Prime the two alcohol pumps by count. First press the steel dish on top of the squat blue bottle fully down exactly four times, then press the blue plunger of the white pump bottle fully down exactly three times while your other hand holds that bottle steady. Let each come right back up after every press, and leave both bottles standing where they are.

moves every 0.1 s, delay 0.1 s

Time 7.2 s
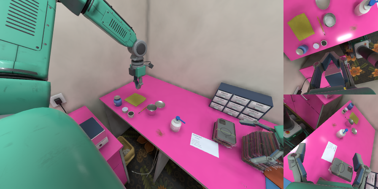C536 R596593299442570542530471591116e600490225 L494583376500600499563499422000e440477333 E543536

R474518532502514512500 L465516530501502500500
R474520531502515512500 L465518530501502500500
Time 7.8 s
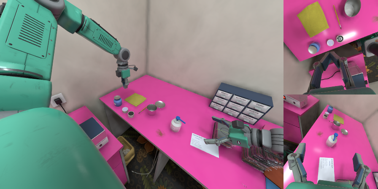C536 R579607320441551562563482575116e607509233 L471596396500600500560500420000e427490342 E543536

R482534523502515511500 L468525527500502500500e487533516
R484537520502515511500 L469528526e491534516
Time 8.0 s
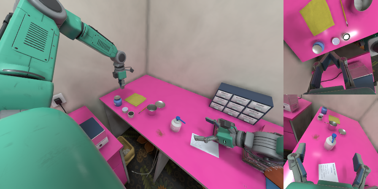C536 R575614326444545569573487568116e609519235 L464602403500600499559499419000e424496345 E543536

R487538517502514511500 L472530524501501500500
R491536513502512510500 L476529520
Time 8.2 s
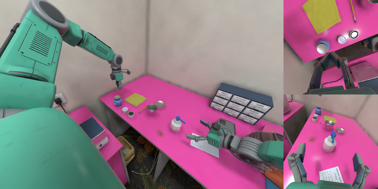C536 R571622330448540575580493559116e611531237 L458609408500600499558499419000e422503348 E543536

R494532508502509507500 L482526515
R496525504501505504500 L488520509
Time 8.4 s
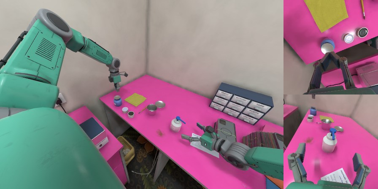C536 R570630333451536580585499553116e611543237 L453615413500600499558499418000e421509350 E543536

R498518501 L492514505
R499508500 L496506502
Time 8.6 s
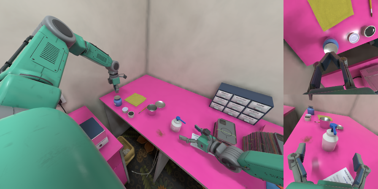C536 R569635334452534581586501550116e610550237 L450620415500600499558499418000e421514352 E543536

hold
hold
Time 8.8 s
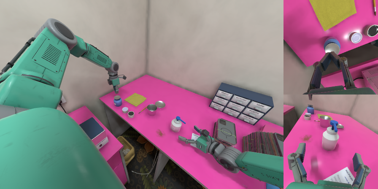C536 R569637335453534581586501550116e610553238 L450622415500600499558499418000e421515353 E543536

hold
hold
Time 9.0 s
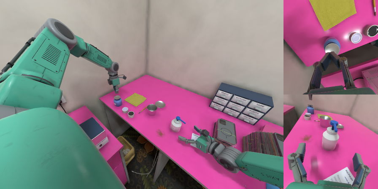C536 R569637335453534581586500550116e610553238 L450621415500600500558500418000e421515353 E543536

hold
R500498498e496498503 L501497497
R501497497 L501496497
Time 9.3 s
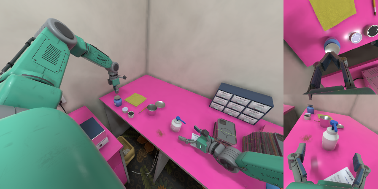C536 R569637335453534581586500550116e610552238 L450621415500600500558500418000e421515353 E543536

R500497497
L500496498
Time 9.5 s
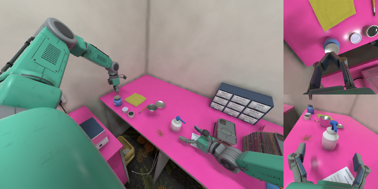C536 R569636334453534581586500550116e609551238 L450621415500600500558500418000e421515352 E543536

hold
hold
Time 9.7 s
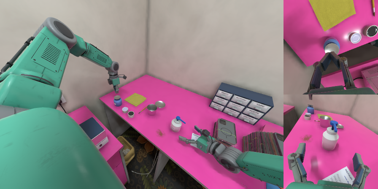C536 R569636334453534581586500550116e609551238 L450620415500600500558500418000e421515352 E543536

L499506495
L498514493
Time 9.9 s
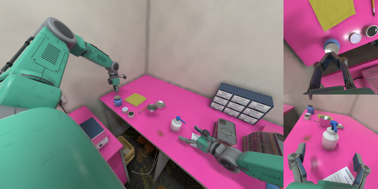C536 R569636334453534581586500550116e609551238 L450621415500600500558500418000e421515352 E543536

L498519493
L498520494
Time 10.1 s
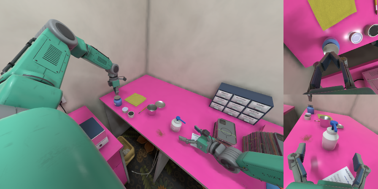C536 R569636334453534581586500550116e609551238 L450625414500600500558500418000e421516353 E543536

L499518496
L499513497
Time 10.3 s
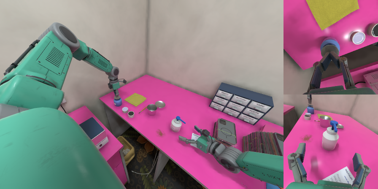C536 R569636334453534581586500550116e609551238 L449630413500600499558500418000e422518354 E543536

L499509498
L499508498
